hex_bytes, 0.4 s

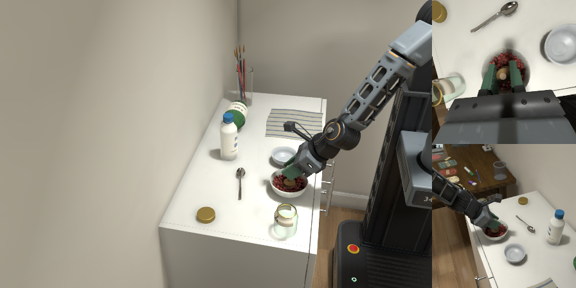R 182 713 857, -60 77 21, 33 1 94, 22. Camera 790, -2 58 81, 100 4 0

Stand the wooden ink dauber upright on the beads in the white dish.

8108097FB800800800DEC
